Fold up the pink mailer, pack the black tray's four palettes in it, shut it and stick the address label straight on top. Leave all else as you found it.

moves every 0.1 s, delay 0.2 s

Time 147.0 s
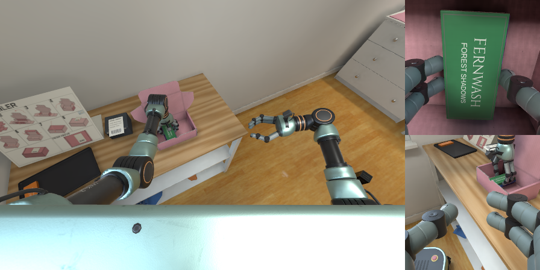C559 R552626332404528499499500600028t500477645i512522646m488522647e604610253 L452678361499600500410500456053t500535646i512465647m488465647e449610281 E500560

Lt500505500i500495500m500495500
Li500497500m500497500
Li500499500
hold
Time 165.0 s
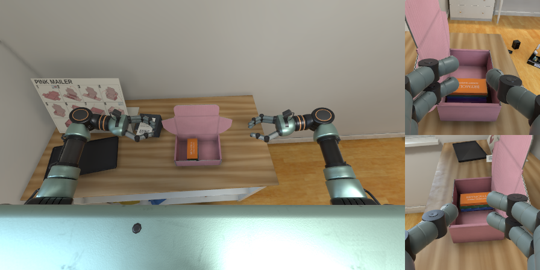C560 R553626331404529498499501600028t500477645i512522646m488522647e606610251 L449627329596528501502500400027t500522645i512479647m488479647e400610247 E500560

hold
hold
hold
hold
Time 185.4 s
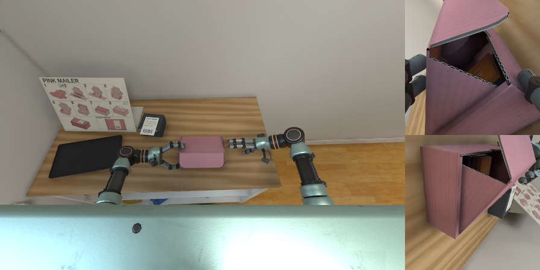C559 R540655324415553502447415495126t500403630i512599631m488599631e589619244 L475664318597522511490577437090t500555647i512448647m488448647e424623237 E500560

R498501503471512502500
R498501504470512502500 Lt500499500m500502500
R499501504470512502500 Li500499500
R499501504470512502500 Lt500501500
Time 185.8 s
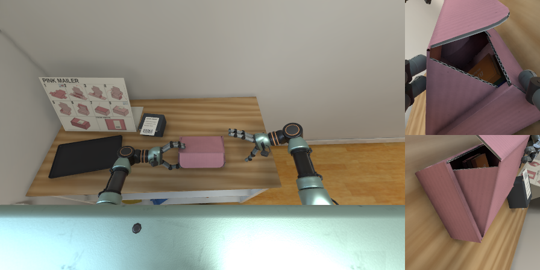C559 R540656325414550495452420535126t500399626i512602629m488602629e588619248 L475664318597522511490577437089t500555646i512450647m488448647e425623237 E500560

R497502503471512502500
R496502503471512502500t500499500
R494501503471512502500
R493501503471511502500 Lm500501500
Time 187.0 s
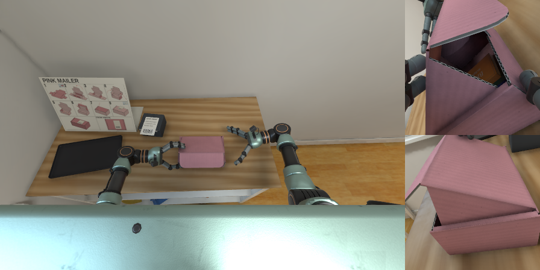C559 R532658331405528490497525597126t500398626i512602629m488602629e580619260 L475664318597522511490577437091t500556646i512449647m488448646e425623237 E500560

R476506498493503500500
R475506498
R483503498500500500500
hold
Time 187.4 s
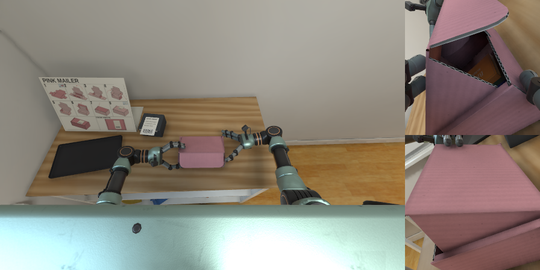C559 R523661331404526492504542591126t500398626i512602629m488602629e575620260 L475664318597522511490577437091t500556646i512449647m488448646e425623237 E500560

hold
hold
hold
R501501498501500500500 L500500499
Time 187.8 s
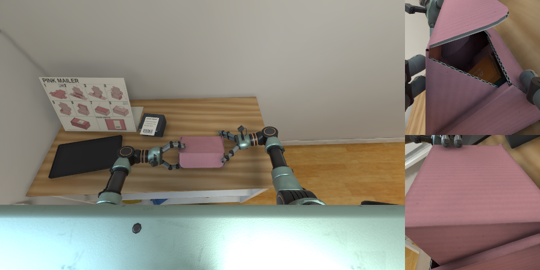C559 R520661330404526492504542591126t500398626i512602629m488603628e572621260 L475664318597522511490577437091t500556646i512449647m488448646e425623237 E500560

R502503498502500500500t500504503i500498502m500497503 L500502499
R502504499502500500500i500497502m500496503 L500502499
R502504499502500500500t500504503i500497503m500496503 L500502499
R502504499502500499500t500503502i500497502m500496502 L500503499
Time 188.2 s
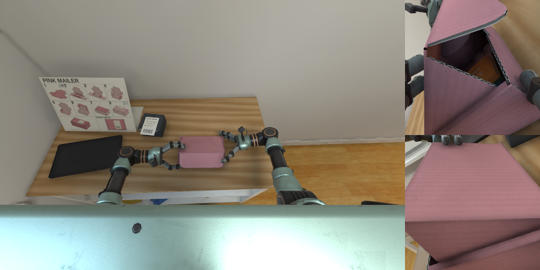C559 R521663330404526492504541591126t500400627i512601630m488602629e572621260 L475665318597522511490577437092t500556646i512449647m488447646e425623237 E500560

R502503499t500503502i500497502m500497502 L500503499
R502501499t500503502i500497502m500497502 L500501499
Rt500503503i500497502m500497503
R501499500t500504503i500497502m500496503 L500499499
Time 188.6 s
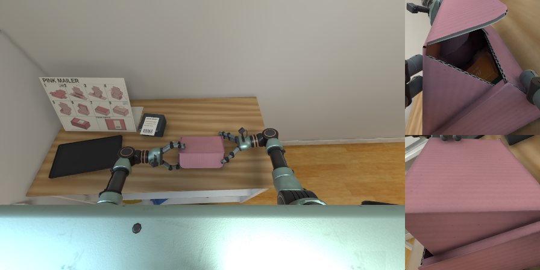C559 R522664330404527493504538592126t500404630i512597633m488597632e573620260 L475665318597522511490577437092t500556646i512448647m488446646e425623237 E500560

R501499500499500500500i500496502m500496503
Rt500504503i500496502m500495503 L500499499
R501500499499500500500t500505503i500496502 L500498499
Rt500506504i500496502m500495503
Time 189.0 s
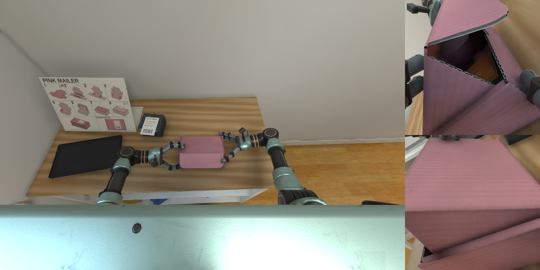C559 R522664331404527493504539592126t500407632i512592635m488595634e573620260 L475665318597522512490577437092t500556646i512448647m488446646e425623237 E500560

R501500499499500501500t500507505i500494503m500492504 L500498499
Rt500507505m500491505 L500497499
R501500500498501500500t500508505i500494503m500491505
Rt500510506i500493504m500489506 L500498499
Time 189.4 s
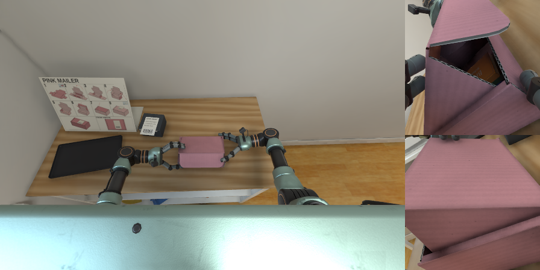C559 R522665331404526492503540592126t500411636i512587638m488592635e573620261 L475665317597522511490577437092t500556646i512448647m488447646e425623237 E500560

Rt500510506i500493504m500488506 L500498499
Rt500510505i500493503m500488506 L500498499
R500499500t500510505i500494503m500488506
Rt500507504m500490505
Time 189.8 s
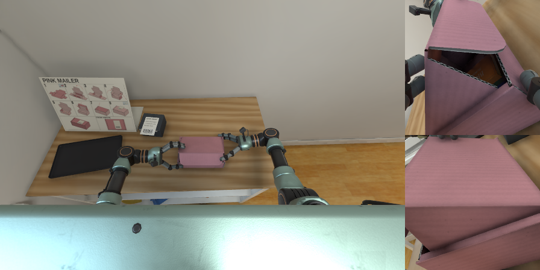C559 R523665331404527492504541591126t500416639i512579642m488587638e573620261 L475664318597522511490577437092t500557646i512448647m488447646e425623237 E500560

R500500500498500500500t500508504i500495503m500489506 L500498499
Rt500505503i500497502m500491505
R500500499t500503502i500499501m500494504
Rt500501501i500501500m500499501 L500499499
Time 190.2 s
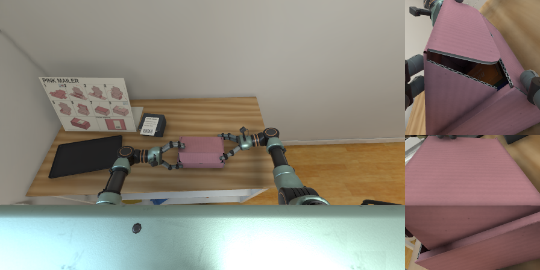C559 R523665331404527492504542591126t500418641i512575644m488584640e573620262 L475664318597522511490577437092t500557646i512448647m488447646e424623236 E500560

R500500499t500499499i500502499m500501498 L500498499
Rt500499498i500503499m500502497
R501500500499501500500t500503501i500499499m500499500
Rt500502502i500502499m500502500 L500498500
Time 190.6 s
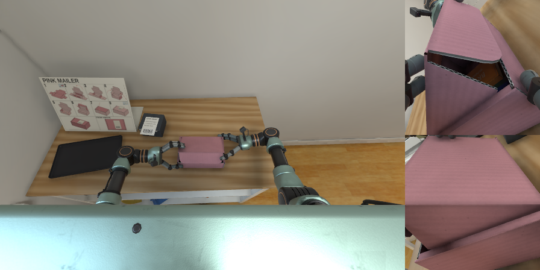C559 R523665331404527492504542591126t500414639i512578644m488586638e573620262 L475663318597522511490577437092t500557646i512448647m488448646e425623236 E500560

R502499500499500500500t500511506i500496502m500495503
R501499501t500519508i500490504m500489505
Rt500519508i500487505m500487506
R500500500m500487505 L500498499
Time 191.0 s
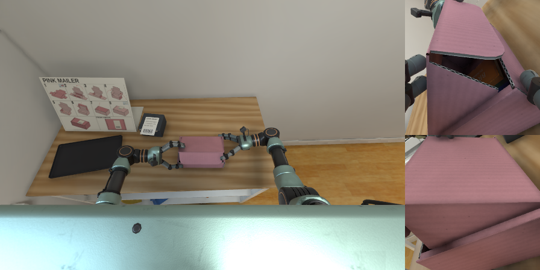C559 R523665332404527492505543590126t500416640i512577644m488586638e573620262 L475663318597522511490577437091t500557646i512448647m488449646e424623237 E500560

R500500500499500500500t500514506i500489505m500486507
Rt500509504i500492503m500490505
R500500499t500509504i500493503m500490505
Rt500506503i500497502m500494503
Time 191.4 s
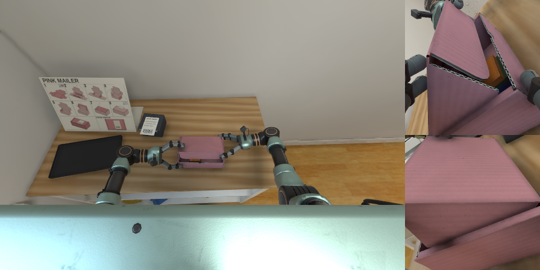C559 R524665332404527492504543590126t500423644i512571647m488581642e573619263 L475663318597522511490577437091t500557646i512448647m488449646e424623236 E500560

Rt500503502i500500501m500497502 L500498499
R500500500499501500500t500502500i500501499m500498501 Lt500498500i500502500m500502500
Rt500501501m500499501 Lt500503500i500493500m500492500
Rt500502501i500499500m500499500 Lt500504500i500492500m500491500
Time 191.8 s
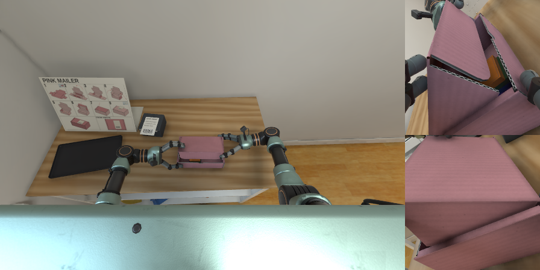C559 R524665332404526492505544590126t500420643i512573647m488582642e574619263 L475662318597522511490577437091t500556646i512449647m488449646e424623236 E500560

R501500500499500500500 L500499500m500492500
R501500501i500499501m500498501
Rt500509504i500497501m500500501 Lm500499500
R501500501t500518507i500490503m500494503 L501498499
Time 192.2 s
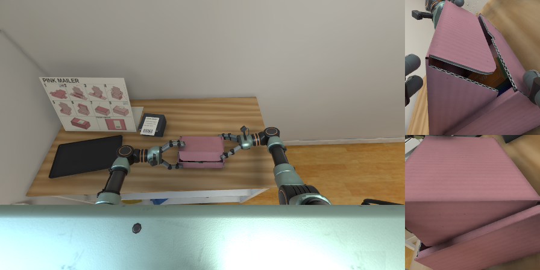C559 R524665333404526492505544590126t500417641i512573646m488582641e574619264 L475662318597522511490577437102t500560646i512441647m488441647e424623236 E500560

Rt500527509i500483504m500486505
R501500501t500529509i500480505m500483506 L500499499
R500501501499501500500t500524507i500481504m500484506
Ri500481504
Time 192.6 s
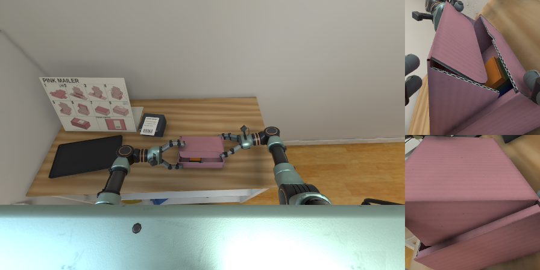C559 R524665333404526492504544590126t500426645i512569648m488579642e574619265 L475662318597522511490577437103t500560646i512441647m488441647e424623236 E500560

R500501500
R501501501
hold
hold
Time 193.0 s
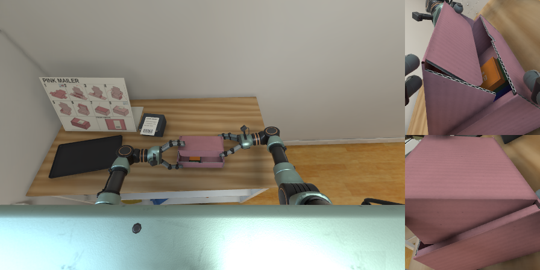C559 R524665334404526492505544589126t500425645i512568648m488579643e574619265 L475662318597522511490577437103t500560646i512441647m488441647e424623236 E500560

R501501501
hold
R501501502
hold
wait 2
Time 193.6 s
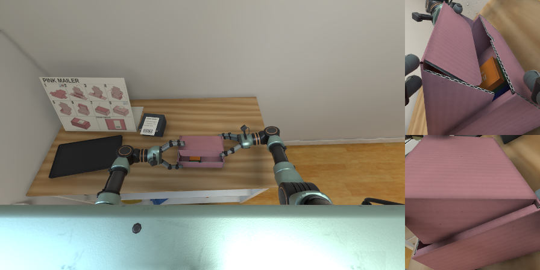C559 R524665334404526492505545589126t500425645i512568648m488578643e574618266 L475662318597522511490577437103t500560646i512441647m488441647e424623236 E500560

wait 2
L501500500
Rt500521506 L501500501
hold
L500499500
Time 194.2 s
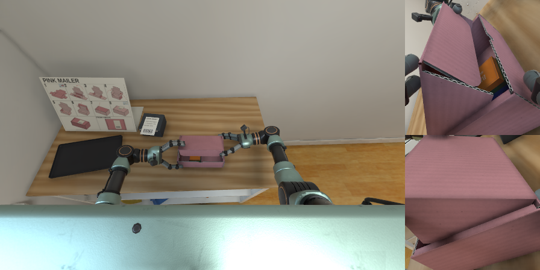C559 R524665334404526492505545589126t500425645i512568648m488578644e574618266 L475662318597522511490577437103t500560646i512441647m488441647e424623237 E500560

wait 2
R500502499502501499500 L500502500
R499504497505502499500 L500505500500501500500
R499505497506502499500 L500507501
R498505497506502499500t500518505i500484503m500491503 L500507501501501500500
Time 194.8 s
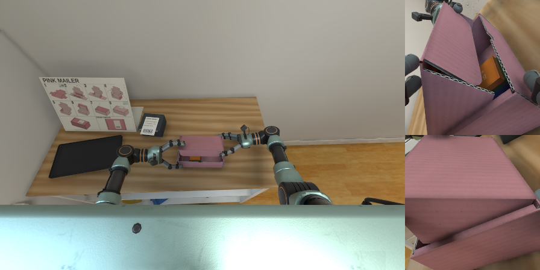C559 R524666334404527493505542591126t500424645i512567648m488577644e574619264 L475663318597522511490577437103t500560646i512441647m488441647e425623238 E500560

R498505496507501499500t500515505i500487503m500493502 L500509500
R499506495508501499500t500510503i500491502m500496501 L500511500
R499505495506501499500t500503501i500497501m500499500 L500510500499500500500
R498504495504500499500t500499500i500500501m500501500 L500507499
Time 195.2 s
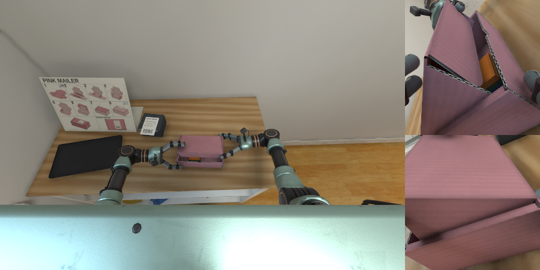C559 R524667333404528497507533594126t500425645i512568648m488576644e574620262 L475666319597522510489577438103t500560646i512441647m488441647e425623239 E500560

R498502495t500498499i500501500m500503500 L500504499
Rt500501501i500497501m500500501
Rt500502501i500497502m500500501 L500501499m500503501
R499499498t500497498i500503499m500505498 L499501499m500504501
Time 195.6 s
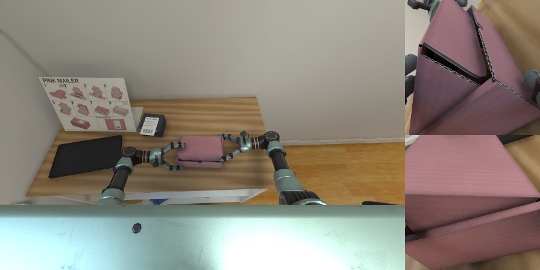C559 R524668332404529499507526596126t500420643i512573646m488579643e574621259 L475670319597522510489577437104t500560646i512441647m488438646e426623241 E500560

Rt500496497i500506497 L500502499m500505501
R500499498i500505497m500502499 L500502498498500501500m500506501
R500498498t500495496i500509494m500503498 L500503493493499502500m500507501
R502496498t500498498i500506496m500501498 L500504487488498503500m500509501
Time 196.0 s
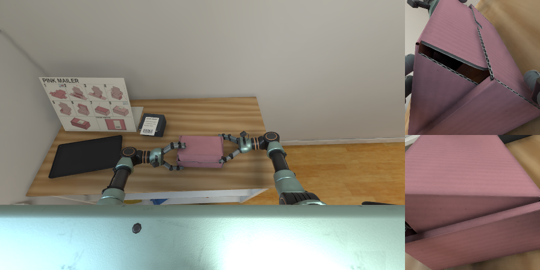C559 R523668331404529499507526596126t500417641i512577645m488583642e574621258 L475670319597522510489577437105t500560646i512441647m488437646e426623241 E500560

R509493498t500499500m500501499 L500504485486498503500
R516490498i500501500 L499504486486498502500m500510502
R520489499 L500504490488498502500m500510502
R520490499 L500504494490499502500t500497500i500503500m500506501
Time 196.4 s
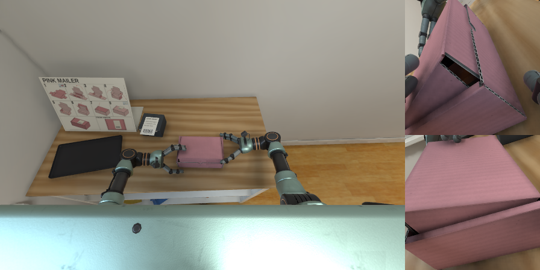C559 R525667331404529499507526596126t500414639i512584640m488584640e575621257 L475671315596526509489567427105t500560646i512441647m488437646e426623237 E500560

R520489500i500499500m500499500 L500504496492500502500t500495501i500504501m500507501
R518489499 L500504498493500501500t500487501i500510501m500512502
R511493499 L500502498t500480501i500516501m500519502
R503497499 Lt500481500i500515501m500520502
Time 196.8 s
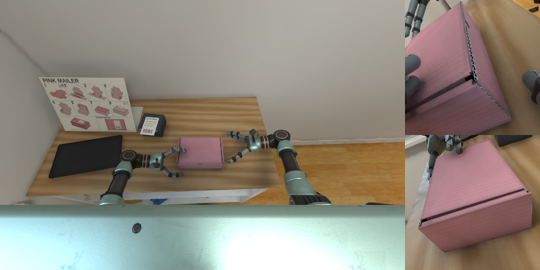C559 R535662331404529499507526596126t500414640i512584641m488584640e583619256 L475673312595529506489555417099t500557646i512444647m488439646e426623236 E500560

Lt500488499i500510500m500520501
R499499499 Lt500516499i500488499m500502500
Lt500520499
Lm500502500
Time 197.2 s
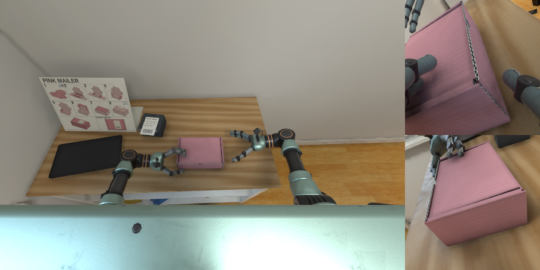C559 R537661331404529499507527596126t500414640i512584640m488584640e583619256 L475673313595529506489554417070t500538646i512459648m488443647e426623237 E500560

Lm500505500
Rt500504502 Lm500506501
R500494503503499500500t500513506i500491506m500491506 L497495499m500507501
R500487507506498500500t500514505i500489506m500490506 L494487498m500508501
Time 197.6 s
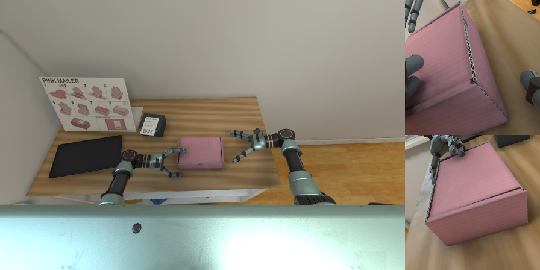C559 R537661331404529499507527596126t500414640i512584640m488584640e583619256 L475673312595529506489554416098t500557646i512444647m488439646e426623237 E500560

R499485511509497499500i500489505m500489505 L490483496m500507501
R499488515513496499500i500488502m500488502 L487483496m500501500
R499490519515495499500i500493501m500493501 L484485496m500498500
R499492521516494499500t500501500i500495500m500495500 L483487496m500497500
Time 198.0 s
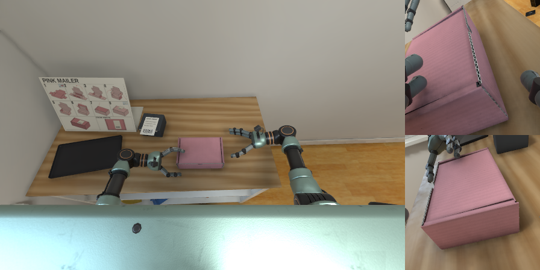C559 R536657335404530499504516599126t500429645i512573646m488573646e583618260 L472668311595530506489553416095t500557645i512444647m488447647e422622233 E500560

R498493522517494499500t500504500i500495500m500495500 L483488495
R499493521517494499500i500496500 L483487496500500500500t500498500i500501500m500502500
R499495514512496499500t500504500 L485486502502499506500t500489500i500509500m500511500
R500497504t500501501 L490484511504496514500t500487500i500511500m500512500
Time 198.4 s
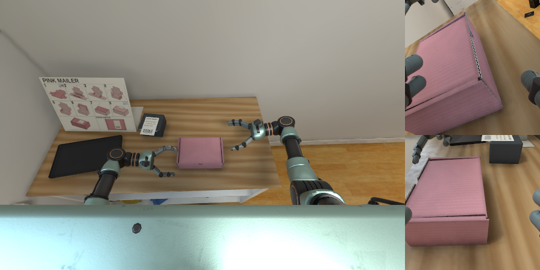C559 R536654343405530498496495600118t500431645i512565647m488565647e581616268 L466663310595530506489553416096t500557645i512444647m488445647e416620231 E500560

Rt500506502i500494501m500495501 L492481516506494518500i500511500m500512500
R501499499t500501500i500499500m500499500 L492480516507493518500t500495500i500511500m500512500
Rt500506501i500496501m500496501 L491479514507491517500t500497500i500512500m500512500
Rt500499499i500503499m500502499 L491478512508489515500t500495500i500512500m500512500
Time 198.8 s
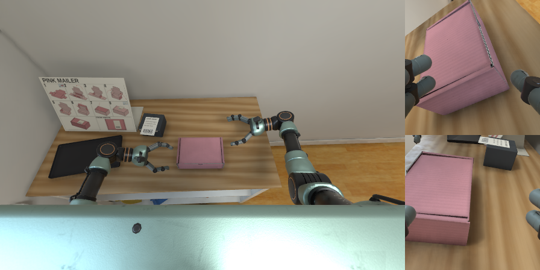C559 R536653347405531498492484598108t500436647i512560647m488561647e581614272 L460656315586549514482555418072t500545646i512455647m488458647e407616227 E500560

Rt500499499 L491479509509488513500t500493500i500512500m500512500
L491480506509487512500t500489500i500512500m500512500
Rm500502500 L489482502509485511500t500488500i500511500m500506500
L488484499510484509500t500488500i500506500m500505500
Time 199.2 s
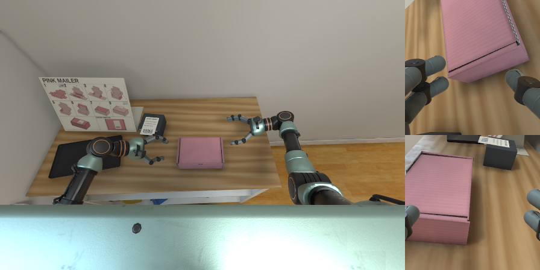C559 R536653347405531498493484598108t500437646i512562647m488561647e581614272 L456648320572562531482559421055t500540646i512468647m488470647e402613223 E500560

L485489497510483507500t500494500i500502500m500502500
L482493496510483505500t500494498i500506498m500507498
L478497496512483504500t500495500i500502500m500501500
R500499499 L474502498514484503500t500494499i500505499m500504499
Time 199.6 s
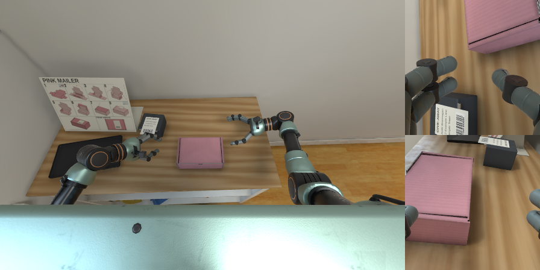C559 R536653347405531498493484598110t500436645i512563646m488563647e581614272 L448642321549565558493569428033t500527646i512477647m488478647e393603211 E500560

L470504501516487503500t500501501i500499501m500498501
L467505504517490503500t500499500
L470505506517494502500
L477504507514497502500t500499500i500499500
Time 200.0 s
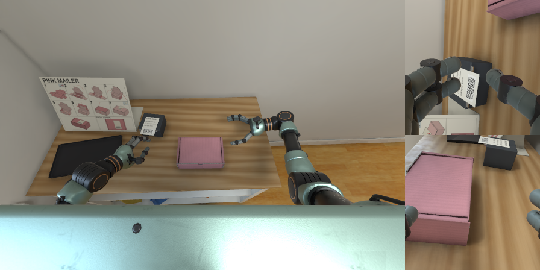C559 R536653347405531498493484598110t500436645i512563646m488563647e581614272 L436642322532552579503583444026t500523645i512480647m488480646e389594202 E500560

L480503508513499502500
L481503511514501502500
L479504514516505503500
L478505519517508503500
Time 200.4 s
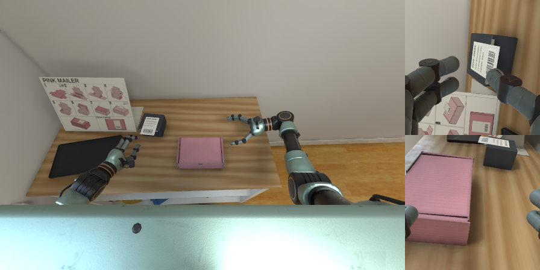C559 R536653347405531498493484598110t500436645i512563646m488563647e581614272 L425644325528535589502593463026t500522645i512479647m488479647e389595202 E500560

L480508522516512503500
L485511523513515503500
L491515524508518502500
L496518522503520501500
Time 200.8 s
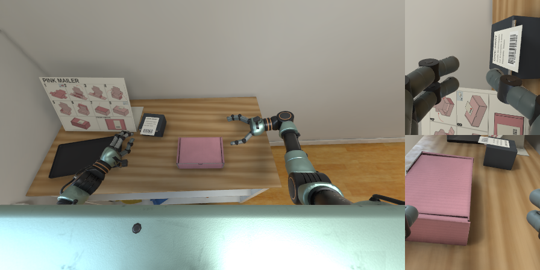C559 R536653347405531498493484598110t500436645i512563646m488563647e581614272 L417646333537517591495599484026t500522645i512479647m488479647e391600209 E500560

L500519519498521500500
L502515513495516500500
L502507506496508500500
hold
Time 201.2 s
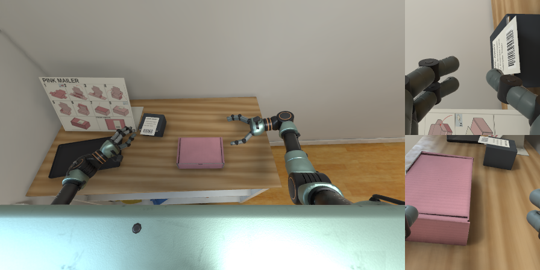C559 R536653347405531498493484598110t500436645i512563646m488563647e581614272 L415655343564512575491599492026t500522645i512479647m488479647e397610233 E500560

L500499497
hold
hold
hold
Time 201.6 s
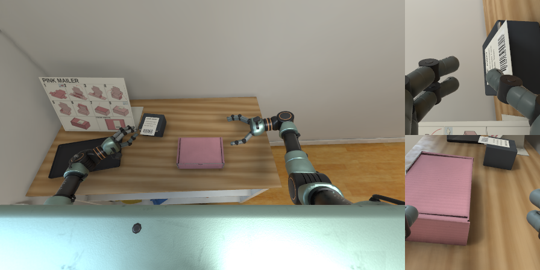C559 R536653347405531498493484598110t500436645i512563646m488563647e581614272 L416656344567514572491599490026t500522645i512479647m488479647e397611234 E500560

R501500501
hold
hold
hold
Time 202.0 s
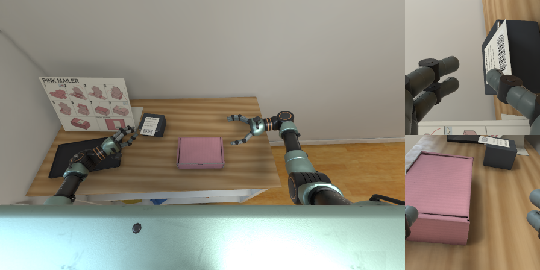C559 R536653347405531498493484598110t500436645i512563646m488563647e581614272 L416656344567514573491599490026t500522645i512479647m488479647e397611234 E500560

L502512500503500498500
L503524502505500496500
L506526505505500495500
L507521506504500496500
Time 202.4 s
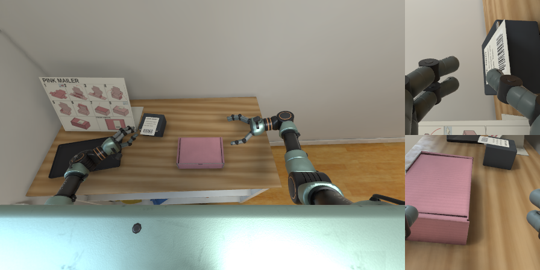C559 R536653347405531498493484598110t500436645i512563646m488563647e581614273 L416660344568511573493599492026t500522645i512479647m488479647e401613239 E500560

L509513507503500497500
L510508508502500498500
L511504509502500498500
L511501510
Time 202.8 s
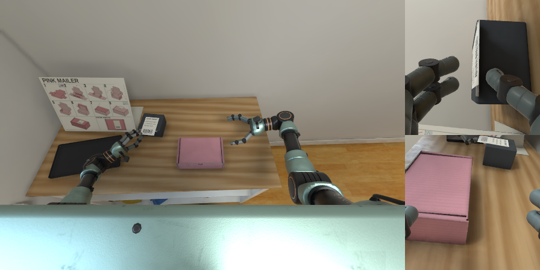C560 R536653347405531498493484598110t500436645i512563646m488563647e581614272 L419668347568502573499600498026t500522645i512479647m488479647e408615251 E500560

L508500507501501500500
hold
L500499499500500500500
Lt500497500i500505500m500505500
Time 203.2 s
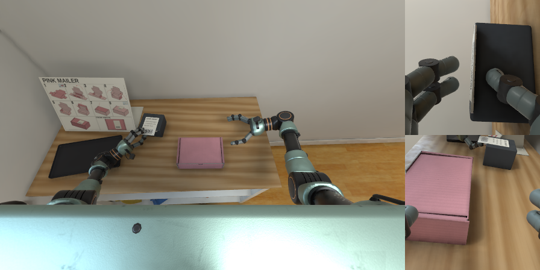C559 R536653347405531498493484598110t500436645i512563646m488563647e581614272 L423669351568500573500600500026t500522645i512479647m488479647e411615257 E500560

Lt500489500i500511500m500511500
Lt500494498i500505498m500506498
Lt500499500i500503499m500503499
Lt500499500i500501500m500502500
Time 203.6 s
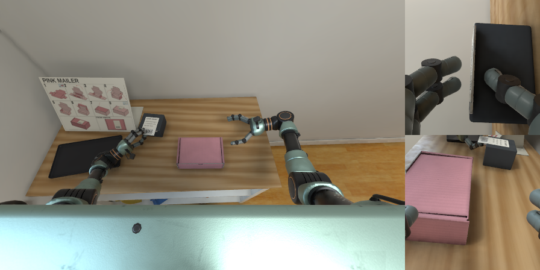C559 R536653347405531498493484598110t500436645i512563646m488563647e581614272 L423669351568500573500600500019t500519645i512483647m488483647e411615257 E500560

Lt500489497i500509498m500509498
Lt500499501i500501501m500502501
Lt500501500i500500501m500500501
Lt500493497i500506498m500507498
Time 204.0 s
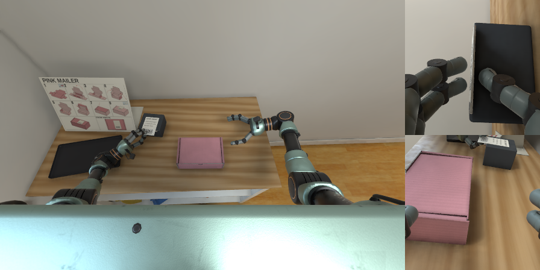C559 R536653347405531498493484598110t500436645i512563646m488563647e581614272 L423669351568500573500600500003t500510643i512490645m488491645e411615257 E500560

Lt500482491i500515493m500515493
Lt500501502i500500501m500499501
Lt500504502i500499501m500501500
Lt500499500i500502500m500504499
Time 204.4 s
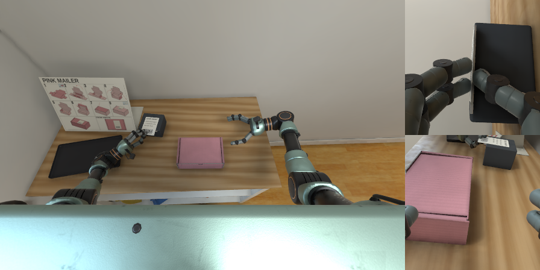C559 R536653347405531498493484598110t500436645i512563646m488563647e581614272 L423669351568500573500600500000t500507642i512493645m488493645e411615257 E500560

hold
L500498499t500502502i500497501m500497501
L499494497t500504502m500496501
L498488496t500504503m500496501
